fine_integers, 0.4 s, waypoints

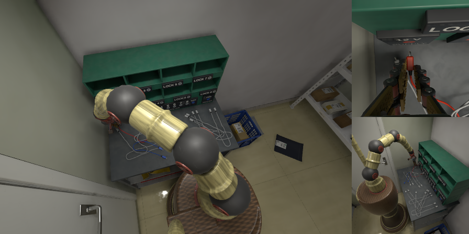R 605 434 892, 25 0 -97, 0 -100 0, 12. Base. Camera 43 182 1824, 48 -13 -87, -26 -97 1
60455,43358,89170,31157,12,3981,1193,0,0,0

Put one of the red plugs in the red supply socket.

60851,43387,89194,31177,41,4050,3,-4,5,0
